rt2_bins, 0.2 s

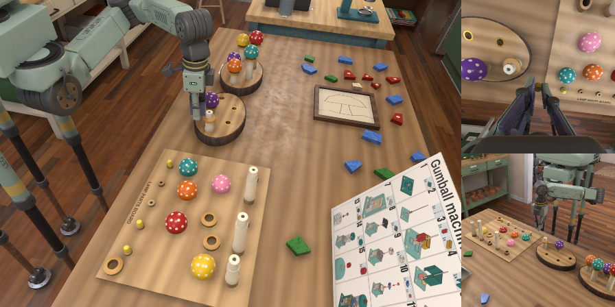R 583 94 150, 0 -1 -100, 8 -100 1, 12. Base. Camera 759 -581 689, -7 70 -71, 99 15 5

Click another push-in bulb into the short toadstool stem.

0 137 158 133 128 127 131 255 128 128 128
